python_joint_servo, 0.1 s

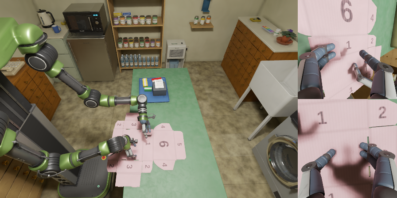R joints -17 0 99 31 -70 98, 533 -50 862, 37 -6 -93, -3 -100 5, 60, tips 0 -39 145, 12 38 147, -12 38 146. L joints 2 21 69 74 -89 74, 623 54 907, 20 -55 -81, -17 -83 52, 59, tips 0 39 145, 12 -38 146, -12 -37 147. Torso joints 684. Base. Camera 643 -489 1870, 0 67 -74, 100 -1 -1
right.servo_j([-0.300, 0.007, 1.734, 0.535, -1.228, 1.703])
right.gripper.move(0.060)
right.move_thumb(0.000, -0.039, 0.145)
right.move_index(0.012, 0.038, 0.147)
right.move_middle(-0.012, 0.038, 0.146)
left.servo_j([0.030, 0.362, 1.207, 1.284, -1.557, 1.295])
left.gripper.move(0.059)
left.move_thumb(0.000, 0.039, 0.145)
left.move_index(0.012, -0.038, 0.146)
left.move_middle(-0.012, -0.037, 0.147)
torso.move(0.684)
base.move(0.000, 0.000, 0.000)

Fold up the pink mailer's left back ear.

right.servo_j([-0.301, 0.009, 1.710, 0.532, -1.211, 1.695])
right.gripper.move(0.061)
right.move_thumb(0.000, -0.041, 0.146)
right.move_index(0.012, 0.038, 0.146)
right.move_middle(-0.012, 0.036, 0.147)
left.servo_j([0.099, 0.352, 1.340, 1.292, -1.659, 1.396])
